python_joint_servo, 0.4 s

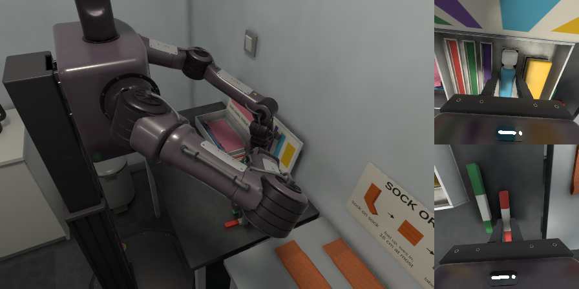R joints 67 55 -106 109 -60 -24 143, 356 -227 21, 1 1 -100, -7 -100 -1, 16. L joints 72 -8 -103 48 -70 -7 147, 500 -60 39, 0 0 -100, 0 -100 0, 40. Torso joints 798. Base. Camera 7 -695 847, 34 68 -65, 90 -43 3
right.servo_j([1.162, 0.954, -1.844, 1.896, -1.040, -0.413, 2.503])
right.gripper.move(0.016)
left.servo_j([1.256, -0.134, -1.801, 0.842, -1.225, -0.114, 2.559])
left.gripper.move(0.040)
torso.move(0.798)
base.move(0.000, 0.000, 0.000)

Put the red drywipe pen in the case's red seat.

right.servo_j([1.172, 0.960, -1.839, 1.911, -1.055, -0.411, 2.515])
right.gripper.move(0.010)
left.servo_j([1.318, -0.073, -1.758, 0.980, -1.290, -0.120, 2.627])
base.move(0.000, 0.000, -0.001)
